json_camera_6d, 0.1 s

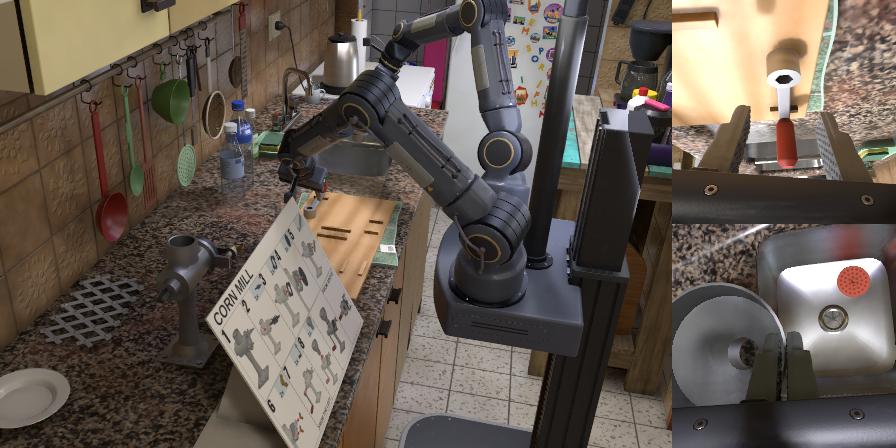R 82 -357 2094, -53 73 44, 23 -37 90, 4. L -69 -79 1801, 10 39 92, -94 -28 22, 50. Base. Camera 853, 3 -89 -46
{"right": {"position": [0.082, -0.357, 2.094], "rotation": [-0.818, -0.575, -0.025, 0.233, -0.372, 0.899], "gripper": 0.004}, "left": {"position": [-0.069, -0.079, 1.801], "rotation": [-0.340, 0.878, -0.338, -0.935, -0.279, 0.217], "gripper": 0.050}, "base": [0.000, 0.000, 0.000]}

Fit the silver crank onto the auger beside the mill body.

{"right": {"position": [0.083, -0.358, 2.094], "rotation": [-0.817, -0.576, -0.025, 0.233, -0.369, 0.899], "gripper": 0.000}, "left": {"position": [-0.065, -0.076, 1.813], "rotation": [-0.211, 0.933, -0.291, -0.967, -0.157, 0.199], "gripper": 0.050}, "base": [0.000, 0.000, 0.000]}
